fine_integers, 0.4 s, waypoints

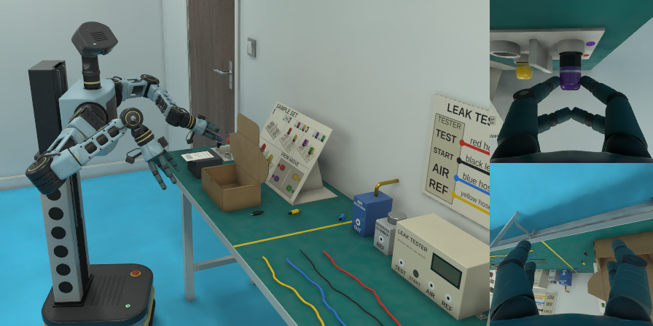R 363 -422 168, 51 -9 -86, 3 100 -9, 112, tips 19 -66 131, 19 66 131, -19 66 131, -19 -66 131. L 526 280 82, 85 28 -45, -32 95 1, 26, tips 20 20 133, 19 -23 134, -19 -7 108, -19 7 108. Base. Camera 503 -2026 831, 6 93 -36, 100 -6 1
36259,-42160,16833,7,26022,-1259,11170,1857,-6588,13114,1857,6577,13118,-1857,6573,13120,-1857,-6574,13119,52554,27977,8201,-3216,20192,2085,2647,2016,1967,13251,1857,-2300,13412,-1857,-664,10835,-1857,676,10847,0,0,0

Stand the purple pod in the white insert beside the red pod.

36256,-42167,16829,11,26028,-1246,11170,1857,-6583,13116,1857,6567,13123,-1857,6567,13123,-1857,-6567,13123,52565,28106,7562,-3206,20286,2113,1143,2010,1228,13063,1857,-1159,13189,-1857,-509,10728,-1857,519,10740,-5,20,-1
